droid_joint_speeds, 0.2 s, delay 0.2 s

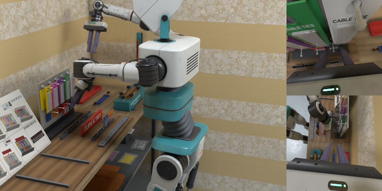R joints 113 26 -104 41 -51 98 -74, 598 -206 1166, -2 41 -91, 100 3 0, 26. L joints 86 2 -102 72 60 -73 86, 604 -19 903, 49 7 -87, 14 -99 0, 48. Torso joints 395. Base. Camera -508 1488 1623, 39 -85 -34, -91 -42 1

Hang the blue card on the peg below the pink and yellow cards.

[0.00, 0.00, 0.00, 0.01, 0.00, 0.00, 0.00, 0.80, 0.01, 0.03, 0.00, 0.14, -0.03, -0.05, 0.10, 0.62, 0.000, 0.000, 0.000, 0.00]
